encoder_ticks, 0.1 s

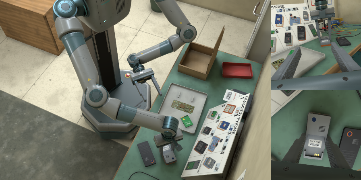R joints 65 22 -74 56 -113 82 -124, 747 -221 27, 1 0 -100, -40 -92 0, 52. L joints 47 13 -118 110 -50 -94 103, 495 -78 90, 94 -34 -6, -34 -94 0, 80. Torso joints 794. Camera 1106 -685 1428, -44 35 -83, 67 74 -4
2789,2298,1210,2684,761,2982,632,52,2578,2200,705,3300,1475,980,3223,80,794

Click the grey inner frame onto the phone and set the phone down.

2786,2295,1208,2679,759,2978,630,42,2579,2200,707,3300,1476,981,3223,80,794
